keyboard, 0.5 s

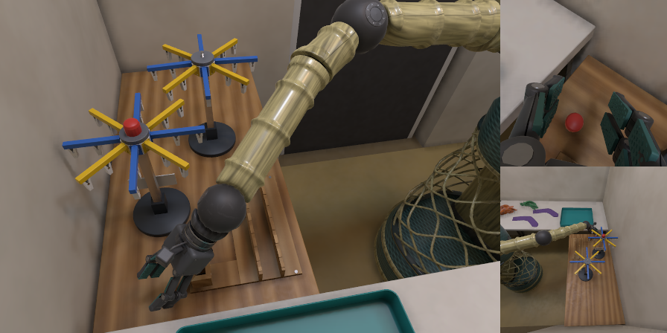R -185 681 260, -59 73 -33, -50 -1 87, 61. Base. Camera 1497, 0 76 65, 100 0 0

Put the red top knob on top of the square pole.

> f21
